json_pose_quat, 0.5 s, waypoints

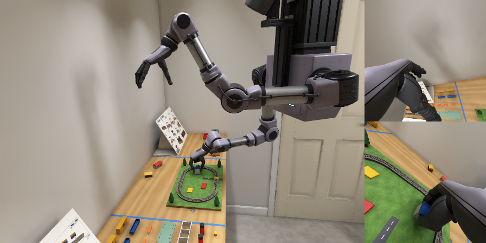R 376 -347 905, -1 0 -100, 91 -41 -1, 23, tips 15 27 124, 22 65 125, 5 65 125, -12 42 56, -28 39 51. L 623 -33 1484, 0 0 -100, -100 0 0, 96, tips 15 12 123, 26 -105 124, 5 -106 125, -16 -106 122, -40 -102 103. Base. Camera 721 843 1606, -21 -93 -30, -97 23 -5
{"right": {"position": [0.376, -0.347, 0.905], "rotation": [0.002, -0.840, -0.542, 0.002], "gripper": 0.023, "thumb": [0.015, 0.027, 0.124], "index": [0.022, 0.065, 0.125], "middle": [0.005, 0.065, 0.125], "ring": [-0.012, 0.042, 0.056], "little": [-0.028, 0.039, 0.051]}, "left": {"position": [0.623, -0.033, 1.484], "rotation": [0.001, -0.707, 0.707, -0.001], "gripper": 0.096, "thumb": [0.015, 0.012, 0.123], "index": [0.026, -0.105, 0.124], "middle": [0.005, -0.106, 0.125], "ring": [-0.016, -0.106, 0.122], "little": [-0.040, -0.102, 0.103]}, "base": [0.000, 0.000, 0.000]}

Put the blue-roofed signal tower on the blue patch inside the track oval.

{"right": {"position": [0.376, -0.349, 0.899], "rotation": [-0.001, -0.827, -0.562, -0.001], "gripper": 0.009, "thumb": [0.016, 0.041, 0.120], "index": [0.021, 0.058, 0.123], "middle": [0.005, 0.057, 0.122], "little": [-0.027, 0.040, 0.051]}}
